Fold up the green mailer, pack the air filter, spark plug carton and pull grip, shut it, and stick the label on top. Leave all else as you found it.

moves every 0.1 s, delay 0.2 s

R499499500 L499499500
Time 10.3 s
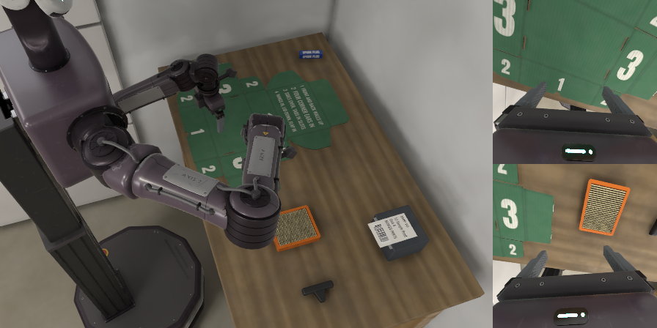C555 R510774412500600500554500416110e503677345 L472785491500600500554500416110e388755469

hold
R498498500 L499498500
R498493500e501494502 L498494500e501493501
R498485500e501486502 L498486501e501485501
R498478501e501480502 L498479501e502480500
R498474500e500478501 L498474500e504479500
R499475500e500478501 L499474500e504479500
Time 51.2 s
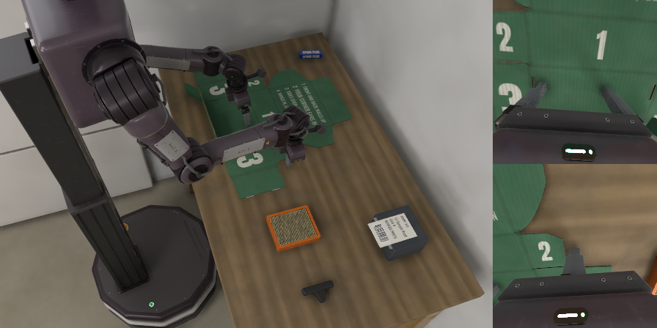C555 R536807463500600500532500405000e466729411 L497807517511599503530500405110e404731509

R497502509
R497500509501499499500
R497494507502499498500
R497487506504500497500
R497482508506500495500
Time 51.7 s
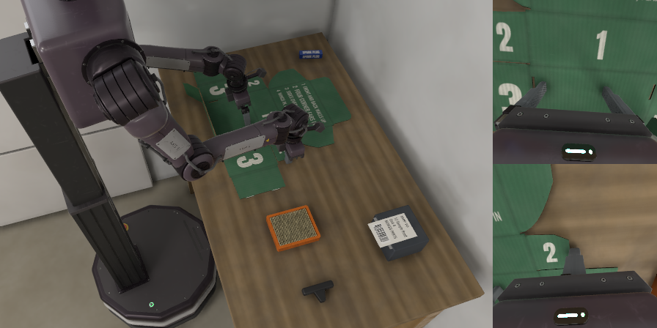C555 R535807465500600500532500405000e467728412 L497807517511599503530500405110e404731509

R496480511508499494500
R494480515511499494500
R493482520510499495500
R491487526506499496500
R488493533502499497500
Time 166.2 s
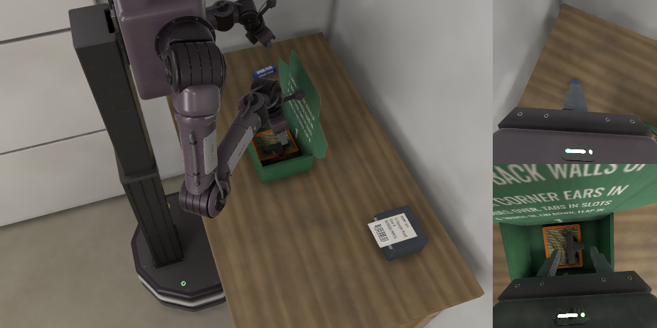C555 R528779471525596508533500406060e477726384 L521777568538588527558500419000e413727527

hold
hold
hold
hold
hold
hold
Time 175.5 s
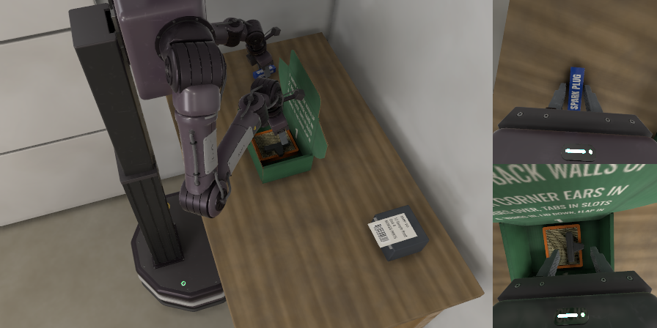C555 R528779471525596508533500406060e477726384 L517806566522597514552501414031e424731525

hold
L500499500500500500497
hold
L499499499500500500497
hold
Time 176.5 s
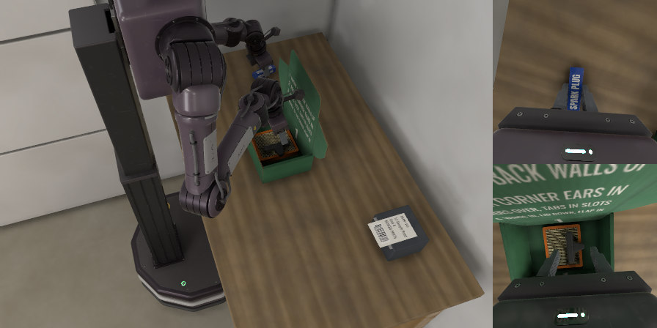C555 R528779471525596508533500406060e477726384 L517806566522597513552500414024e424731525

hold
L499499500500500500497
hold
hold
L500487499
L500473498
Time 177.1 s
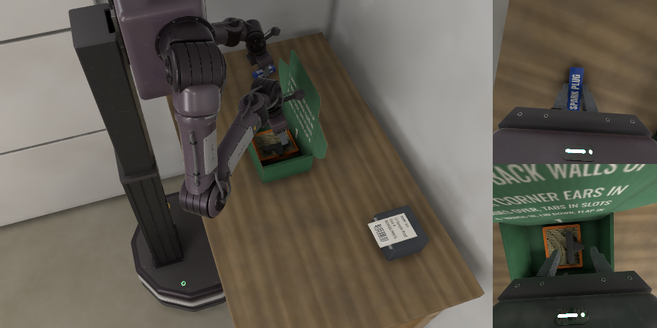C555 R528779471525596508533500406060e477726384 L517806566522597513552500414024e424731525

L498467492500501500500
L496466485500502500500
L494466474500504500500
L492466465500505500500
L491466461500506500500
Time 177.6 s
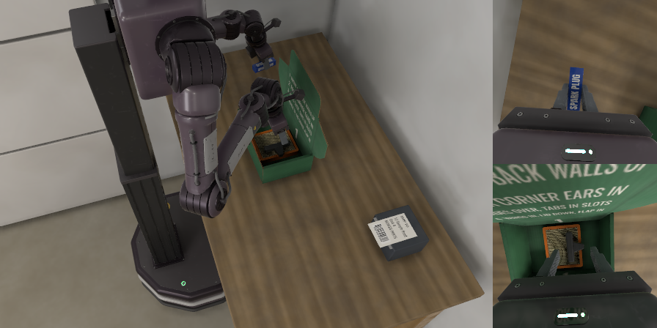C555 R528779471525596508533500406060e477726384 L517793563522597513550500414024e421730522

L491469464500506500500
L494481478500504500500
L498494492
hold
hold
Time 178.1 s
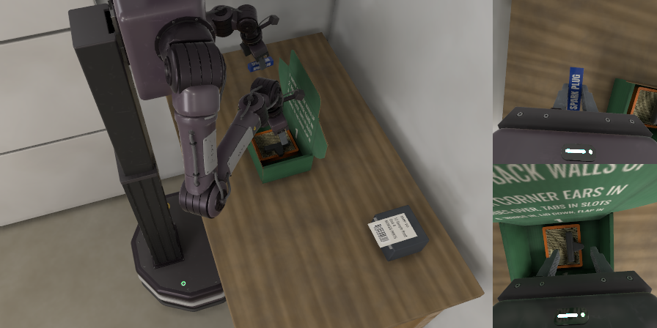C555 R528779471525596508533500406060e477726384 L513777545523597511542500409024e412727522

hold
hold
hold
B499499500
B495491500
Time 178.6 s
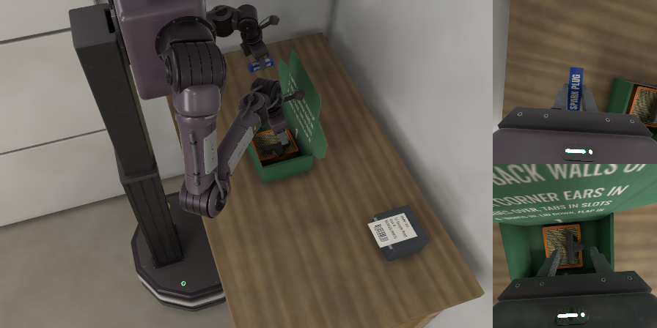C555 R528779471525596508533500406060e477726384 L513777545523597511542500409024e412727521

B488480501
B480468502
B474458502
B471451502
B470449503
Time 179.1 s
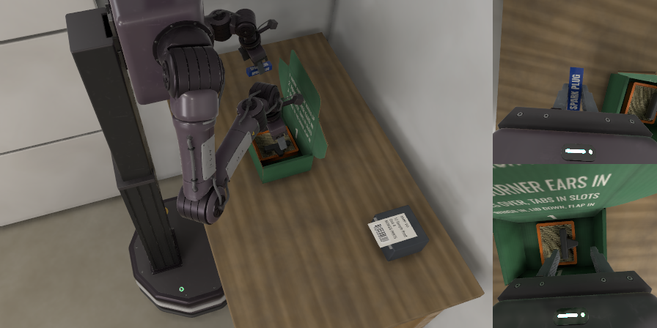C555 R526779464525597508533499406060e475726375 L511778538523597510542499409024e409727513

B471451503
B474457503
B478465502
B485476501
B493488500
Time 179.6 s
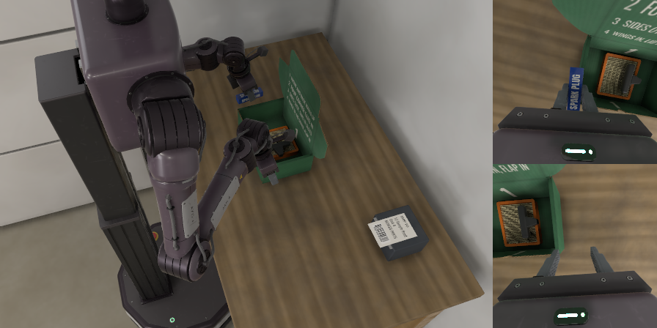C555 R519779432525596509534500406060e469726346 L503777506523597512543501410024e402727482

hold
hold
hold
hold
hold
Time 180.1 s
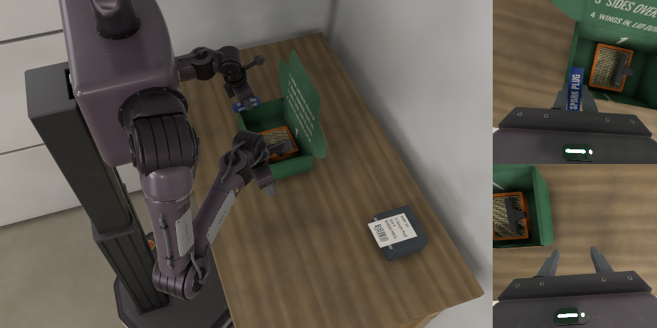C555 R517779426525596509534500406060e468726338 L501777500523597511543500410024e401727474

hold
hold
hold
hold
hold
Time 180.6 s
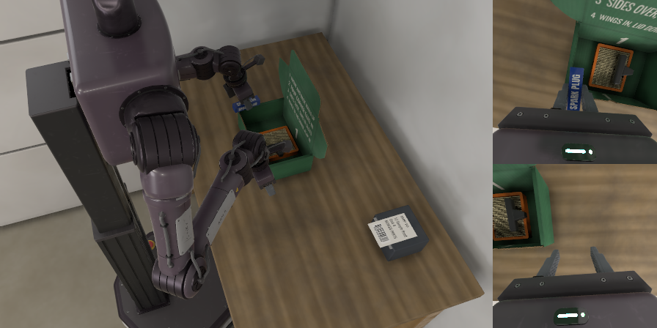C555 R517779426525596509534500406060e467726338 L501777499523597511543500410024e400727474

hold
L514501485500503500500
L529503470500506500500
L535504467500507500500
L532503469500507500500
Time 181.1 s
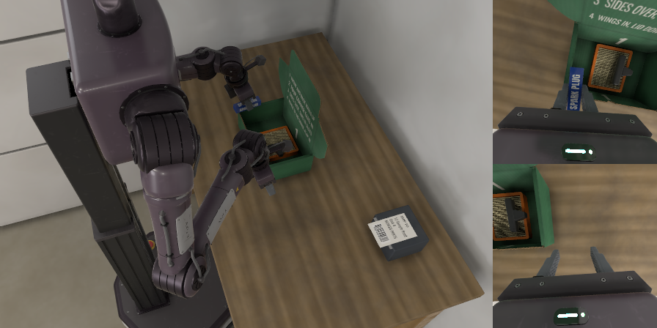C555 R517779426525596509534500406060e467726338 L504778497523597511541500409024e402728477

L519501480
hold
L498499499500501499500
hold
L499499500
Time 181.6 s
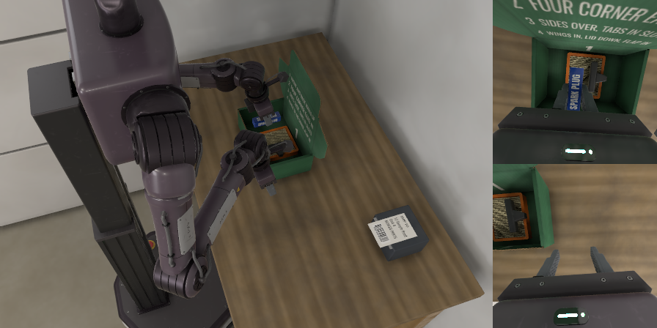C555 R517779426525597509534500406060e468726338 L517779485524597509533501406024e414730485

hold
hold
hold
hold
hold
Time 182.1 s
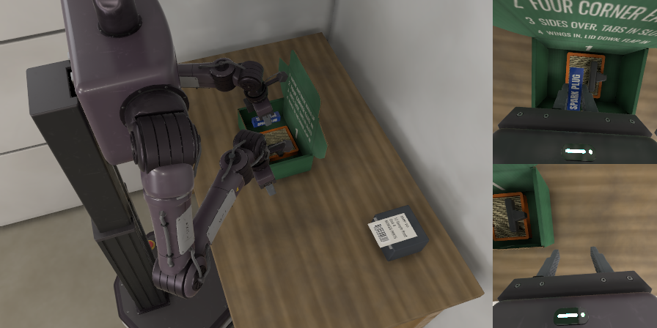C555 R517779426525596509534500406060e467726338 L517779485524597509532500405024e413730485

hold
hold
L510507503499500500500
L519516506
L515525504
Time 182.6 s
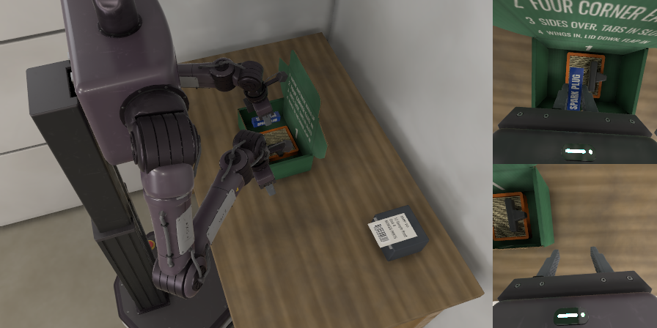C555 R517779426525596509534500406060e467726338 L517779485525597509533500405024e413730484

L506531501
L500532500
L498529500
L498522500
L499514500500500500511
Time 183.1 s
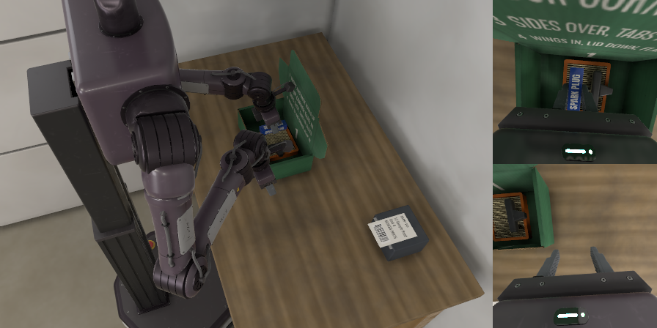C555 R517779426525597509534500406060e467726338 L523793487524597508533500405024e420731485

L499506500
hold
hold
hold
hold
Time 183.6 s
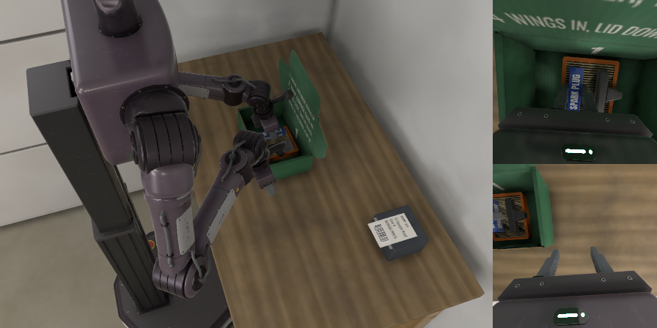C555 R517779426525596509534500406060e467726338 L523800487524597508532500405025e420731485

hold
hold
hold
hold
hold
hold
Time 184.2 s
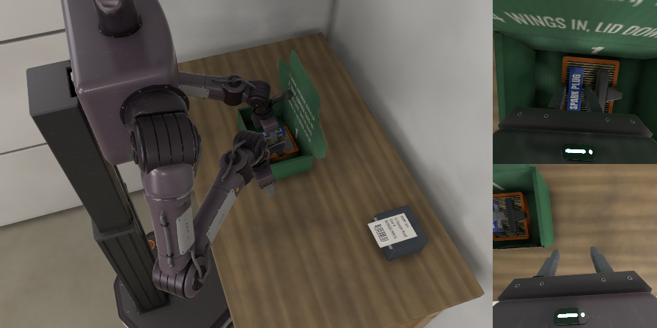C555 R517779426525596509534500406060e467726338 L523800487524597508532500405035e420731485

hold
hold
hold
hold
hold
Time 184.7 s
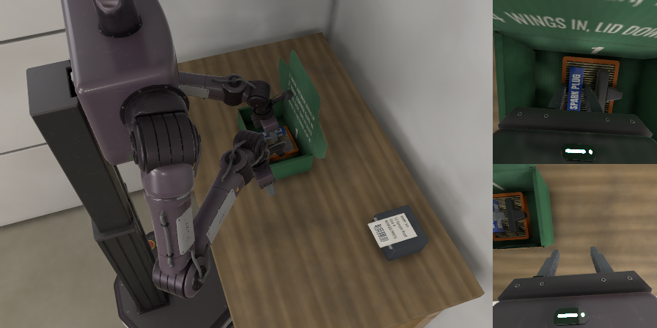C555 R517779426525596509534500406060e467726338 L523800487524597508532500405035e420731485

hold
hold
hold
hold
hold
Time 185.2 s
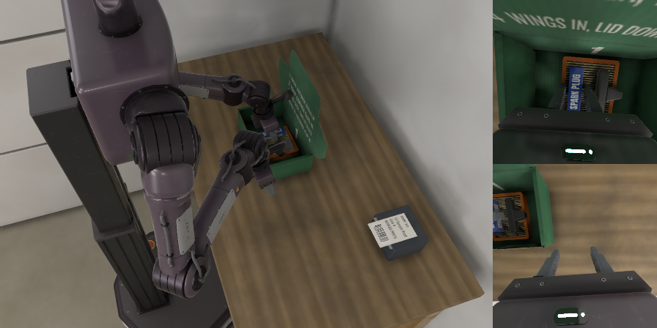C555 R517779426525596509534500406060e467726338 L523800487524597508532500405035e420731485

hold
hold
hold
hold
hold
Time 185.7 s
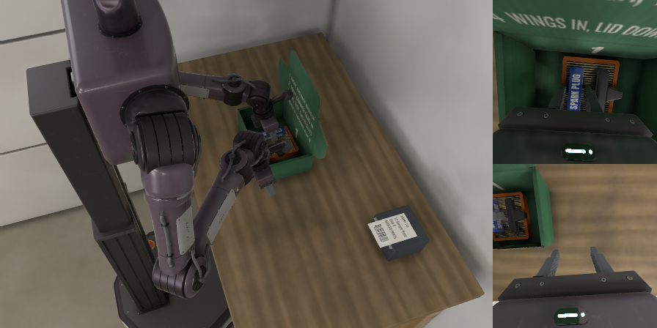C555 R517779426525596509534500406060e467726338 L523800487524597508532500405035e420731485

hold
hold
hold
hold
hold
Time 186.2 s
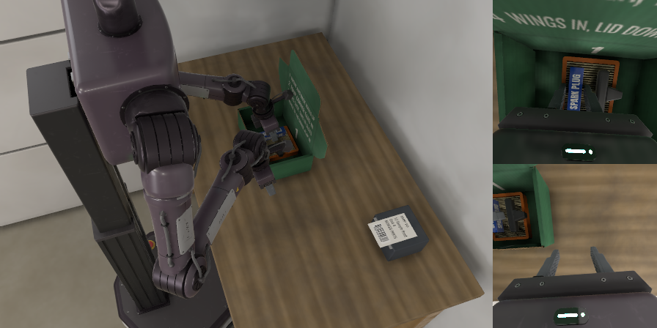C555 R517779426525596509534500406060e467726338 L523800487524597508532500405035e420731485

hold
hold
hold
hold
hold
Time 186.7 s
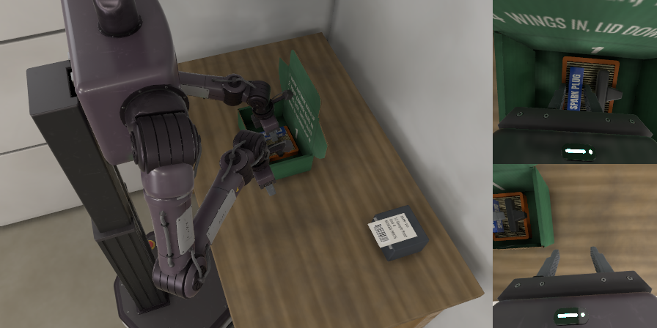C555 R517779426525596509534500406060e467726338 L523800487524597508532500405035e420731485

hold
hold
hold
hold
R500498500501499499500 L499496499
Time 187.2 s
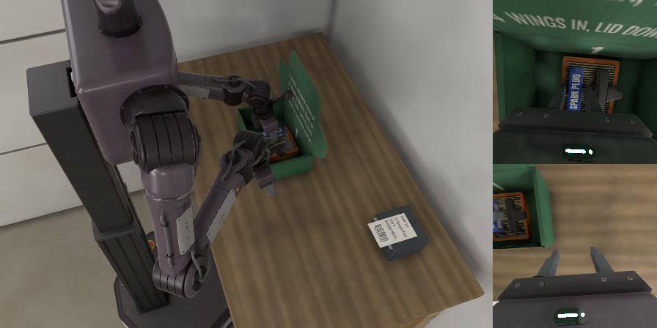C555 R517779426525596509534500406060e467726338 L523800487524597508532500405035e420731485

R507494502503495497500 L499479499
R514490505505492494500 L499460500500500499500
R517487506507490492500 L497452503500501498500
R517487505507489492500 L494456507500503497504
R516487506507489492500 L489471516499508493500
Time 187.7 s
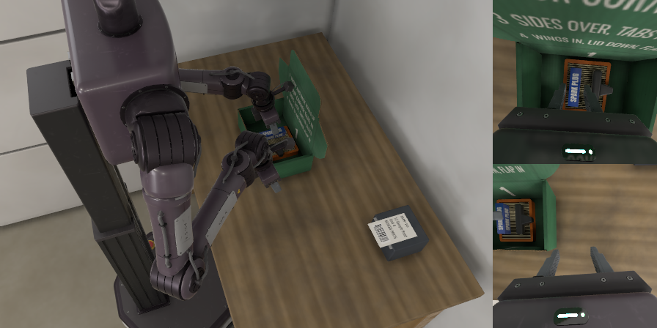C555 R521776428530594516542502409060e466725337 L523789487525596508532499405035e419731484

R517486507507490492500 L483487526499512489507
R517486507507490492500 L479495531499513487500
R515487506507490493500 L479497529500512488500e502494455
R509493503504494496500 L486499516500507493500e501498488
R503498501501498498500 Le495502515
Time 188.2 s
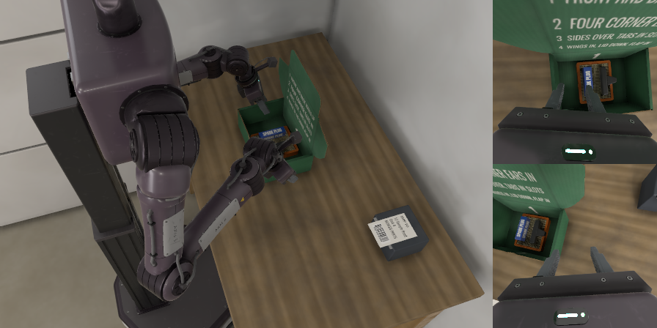C555 R531769431537586535561506421060e460725337 L515778499542591500514494401042e411729465

L499500502500501500500e492502525
Le492501526
R501497501501499499500 L497498505500502498503e491500525
R508492503504494496500 L491496515500507493500e492499520
R514487505506491493500 L488492524499512489507e495499516
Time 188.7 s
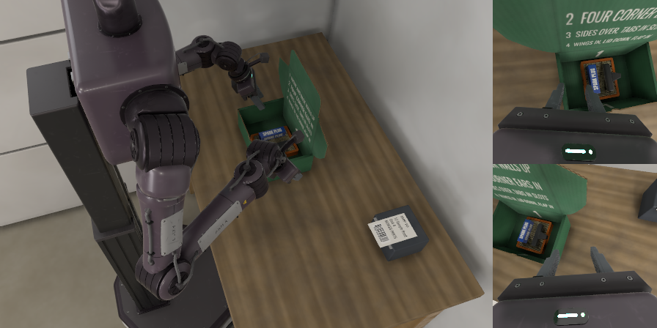C555 R533768432538584539564506423060e459725338 L513777502546589498509494401042e409729469

R516486506507490492500 L492487526498514487500
R517486506507489492500 L500481525499514487503
R516487506507489493500 L508477524499513487500e504498537
R516486505507489493500 L513474523499513487503e501493548
R516486505507489492500 L515472522499514487500e500488553
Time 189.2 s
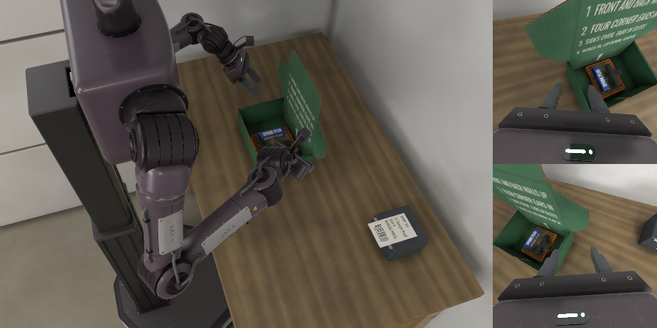C555 R541762435540573555577505437060e460726339 L510771515562577485485493401052e407729480

R515486505507490492497 L516470521499514487504e502484552
R514486505507490492500 L516470521499513487500e505481550
R512488504506491493500 L514474518499511488500e506482540
R506493502 L507486508e504490521
L501495501500502498500
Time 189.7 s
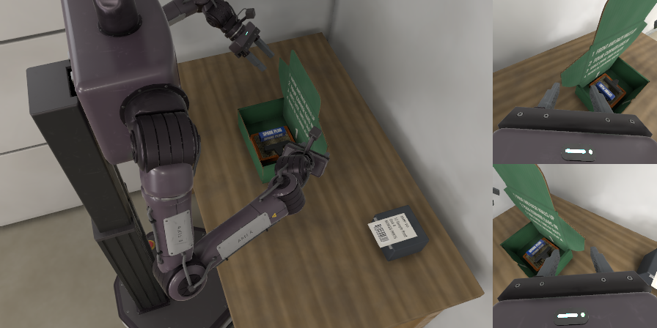C555 R550754438537559571589501454057e468725337 L519756527573560466459498409058e408722508

R499499498501500500500
hold
hold
hold
L500500499
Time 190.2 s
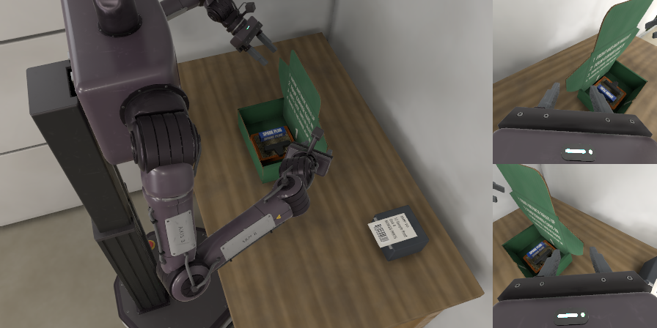C555 R551753439536557574590500456057e470725337 L520753529574557464456500410058e408719513

hold
L499499498
L499499497
hold
hold
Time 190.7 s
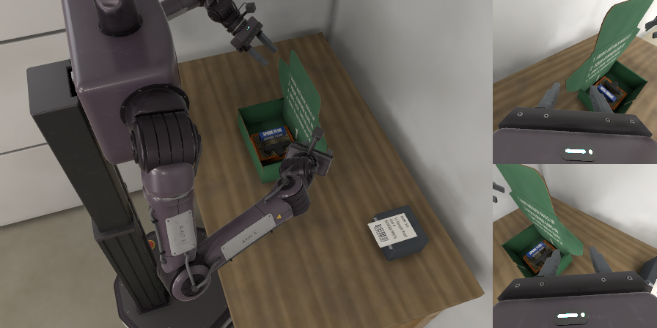C555 R551753439536557574590500456057e470725337 L520754529574557464456500410058e408719513

hold
L499499499
hold
hold
hold
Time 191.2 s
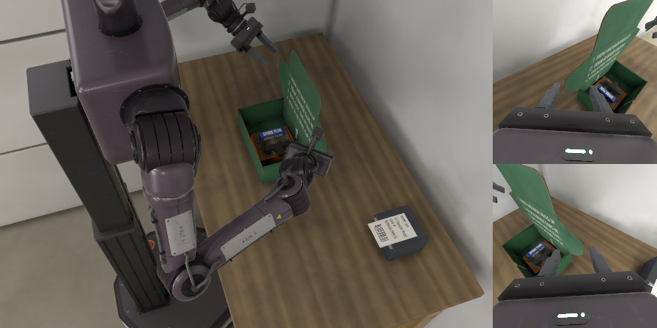C555 R551753439536557574590500456057e470725337 L520754528574557464456500410058e408719513

hold
hold
hold
R505509511 L511508493
R511519523 L524518487
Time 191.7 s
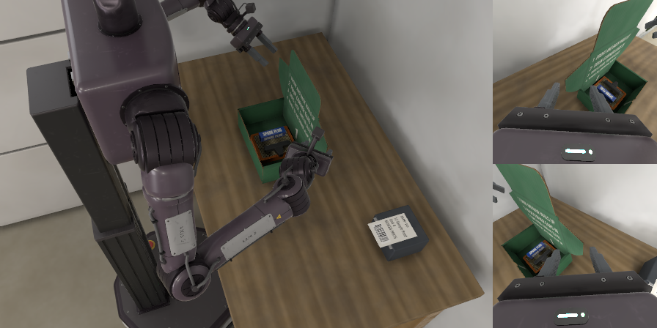C555 R551753439536557574590500456057e470725337 L520754528574557464456500410058e408719513

R515524530 L531523484
R514523529500501500475 L530523484501498500474
R503514516500507499500 L512514487500492499500
R489503500501515498461 L492503491500485498460
R481498493502518498500 L482497491500482498500
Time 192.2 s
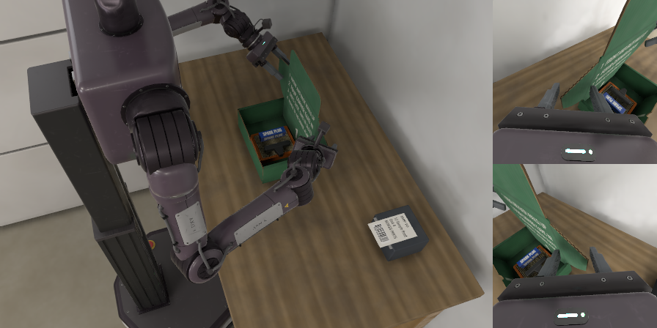C555 R558764452537557573589500454057e475729348 L534764522575557466458500409058e416723511

R480497495502519498460 L483496490500482497460
R483498502503518498460 L489498487499482497460
R487499506502518498464 L494501487499481498470
R488500506501519498500 L496501487500481498500e487501446
R491501502501520498500 L495502491501481498500
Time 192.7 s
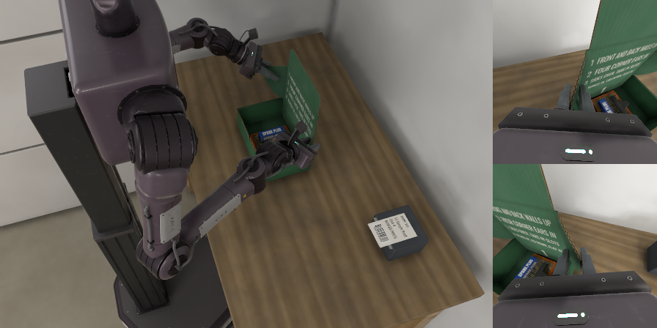C555 R549764451561553559570500428017e458730350 L526763517584553491490500400010e403726490

R491501500501521498500 L493502492501480498500
R491501501500520498500 L493502490501481498500
R494500500500513499500 L495502493501488500500
R498500499 L498502496
L500502499500500501500
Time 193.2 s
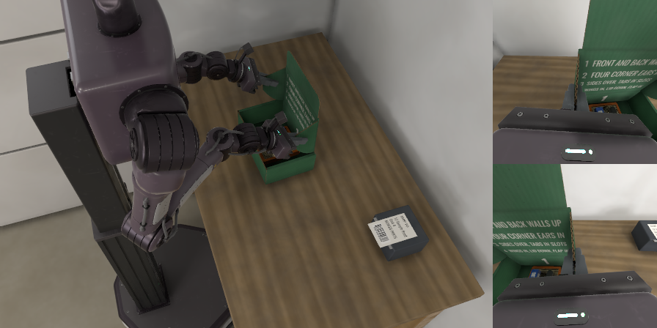C555 R543764455579550536542499409003e446730366 L524764511584549521524501403003e398724462

hold
hold
R496502500500507499500 L498504496500493499500
R492504500501513498500 L494506493499487498500e498493478
R487508498503512498500 L489510492499488497500e491492488
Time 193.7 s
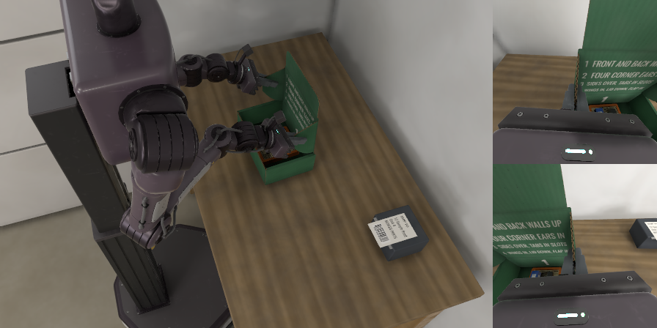C555 R543764455580549535540500408002e446730368 L524764511584549523526500403003e398724460

R484513496503508497500e494498503 L485515492499493496500e485493502
R481519494503504496500e497499493 L481522491499497495500e482493510
R480525492503501495500 L480527492499500494500
R483527493502498494500 L483531494500503494500
R487527493500497494500 L486531496501504494500
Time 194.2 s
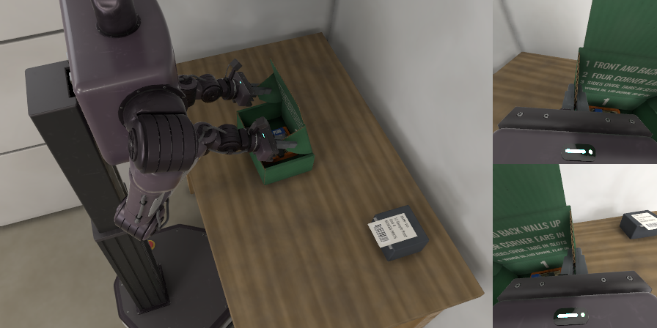C555 R536769454589538525526504403003e442729372 L518768507585537537540498408003e392720455

R493523495498496495500 L491527499502505496500
R497518496497496496500 L494522501503505498500
R500511498497498498500 L497515501
hold
L501507501498501502500
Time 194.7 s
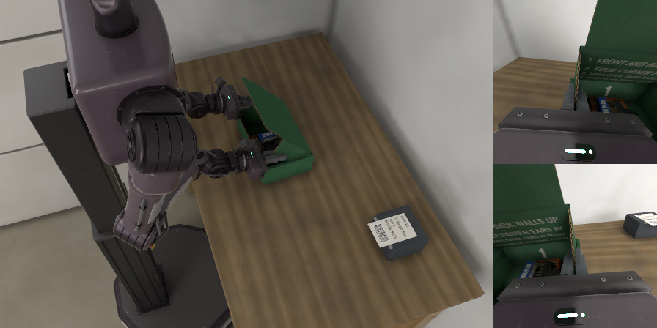C555 R530779451591524533534501406003e443729366 L512778505591523533534501406003e389719461

hold
hold
hold
hold
hold
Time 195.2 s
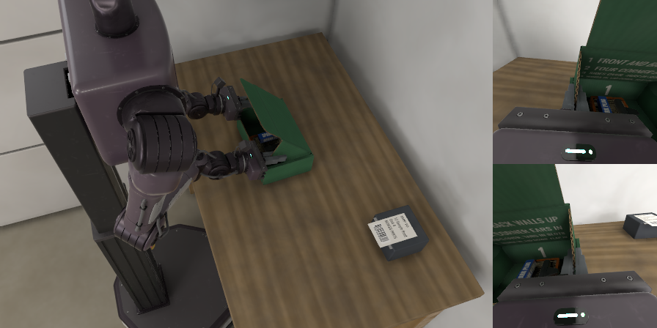C555 R530780451591524533534501406003e443729366 L512779505592523532533501406003e389719461

hold
hold
hold
hold
hold
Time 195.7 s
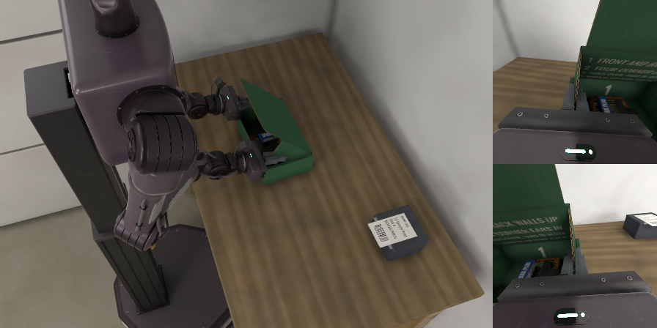C555 R530780451591524533534501406003e443729366 L512779505592524532533501406003e389719461

hold
hold
hold
hold
hold
hold
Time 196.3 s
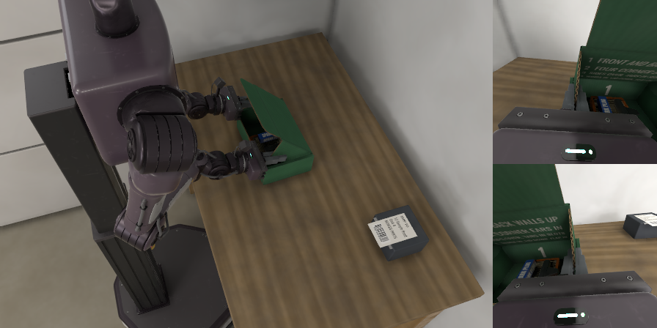C555 R530780451591524533534501406003e443729366 L512779505592524532533501406003e389719461

hold
hold
hold
hold
hold
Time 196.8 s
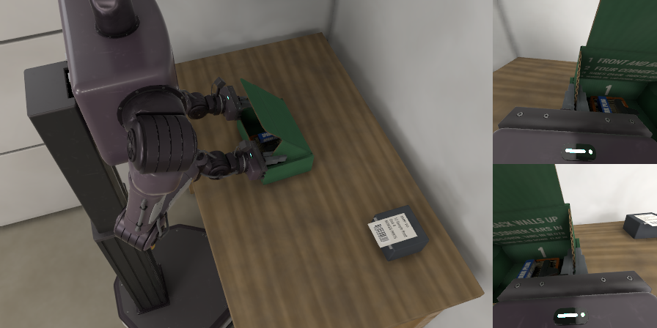C555 R530780451591524533534501406003e443729366 L512779505592524532533501406003e389719461

hold
hold
hold
hold
hold
hold
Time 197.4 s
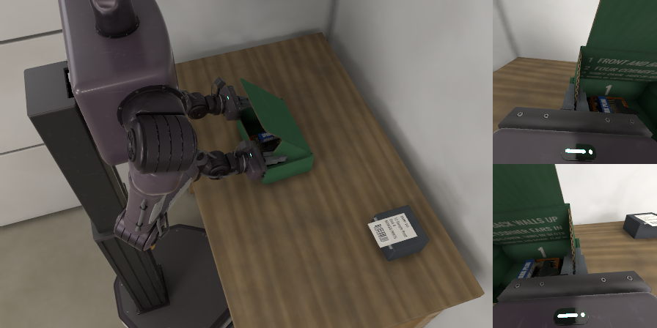C555 R530780451591524533534501406003e443729366 L512779505592523532533501406003e389719461

hold
hold
hold
hold
hold
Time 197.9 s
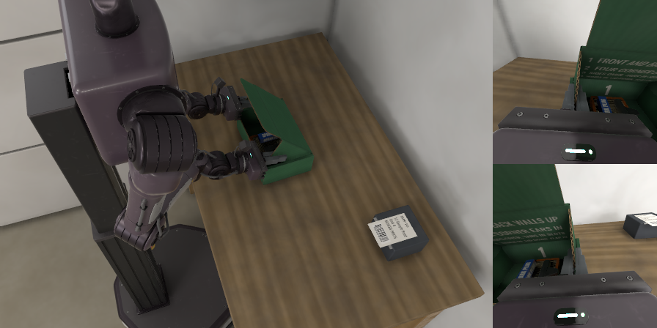C555 R530780451591524533534501406003e443729366 L512779505592524532533501406003e389719461

hold
hold
hold
hold
hold
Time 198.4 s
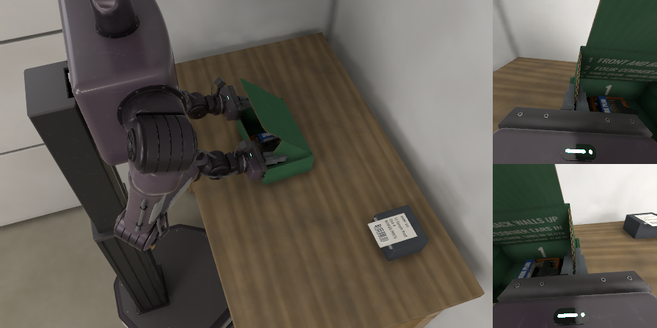C555 R530780451591524533534501406003e443729366 L512779505592524532533501406003e389719461

hold
hold
R501504501499500500500 L500508501499499500500
R500505501500499498500 L499510501500498498516
R500504501500499499500
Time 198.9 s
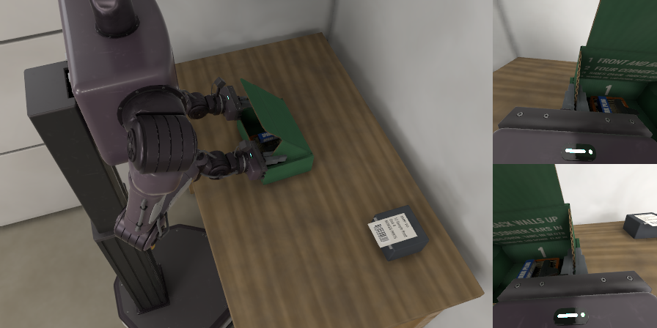C555 R530780451591523533534501406003e443729366 L512779505592523533533501406003e389719461

hold
hold
hold
hold
L498499498
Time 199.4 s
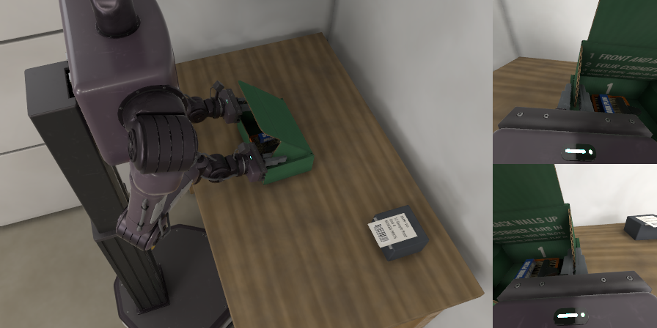C555 R530781451592521534535500406003e444729367 L512781506592521534535500406019e390720461

L482494493498500506500
L466488489496500513500
L463485494497503516500
L470485502499506515500
L480486511501509514500
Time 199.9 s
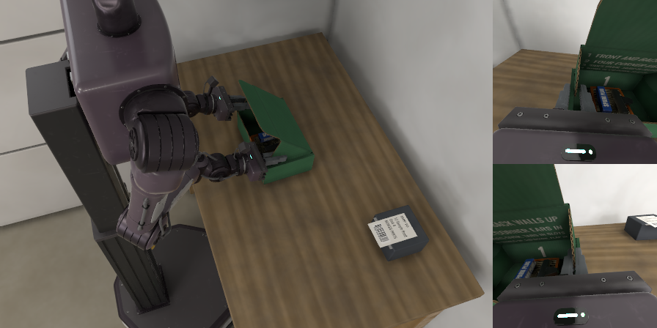C555 R531781452592521534535500406003e444729367 L502778503588535533534501406019e383714458

L487486518503511513497
L494487519504512513497
L501489517505512513500
L512490515506513512497
L522491513506513511493
